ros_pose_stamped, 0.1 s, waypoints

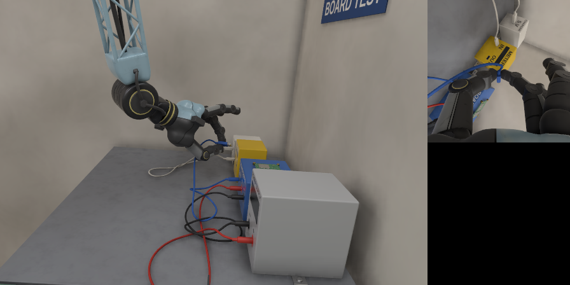R 907 -54 122, 87 6 -48, 44 33 83, 3, tips 0 -14 175, 30 95 176, 0 12 177, -30 95 176. Camera 413 -744 378, 55 79 -29, 83 -55 7
pose: {position: {x: 0.9070, y: -0.0540, z: 0.1220}, orientation: {x: 0.484, y: 0.713, z: 0.313, w: 0.399}}
gripper: {position: 0.0027}
thumb: {thumb_x: 0.0000, thumb_y: -0.0143, thumb_z: 0.1751}
index: {index_x: 0.0303, index_y: 0.0953, index_z: 0.1757}
middle: {middle_x: 0.0000, middle_y: 0.0117, middle_z: 0.1774}
ring: {ring_x: -0.0303, ring_y: 0.0953, ring_z: 0.1759}

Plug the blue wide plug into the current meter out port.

pose: {position: {x: 0.9082, y: -0.0496, z: 0.1086}, orientation: {x: 0.530, y: 0.665, z: 0.391, w: 0.352}}
gripper: {position: 0.0000}
thumb: {thumb_x: 0.0000, thumb_y: -0.0030, thumb_z: 0.1705}
index: {index_x: 0.0303, index_y: 0.0962, index_z: 0.1753}
middle: {middle_x: 0.0000, middle_y: -0.0064, middle_z: 0.1692}
ring: {ring_x: -0.0303, ring_y: 0.0949, ring_z: 0.1761}
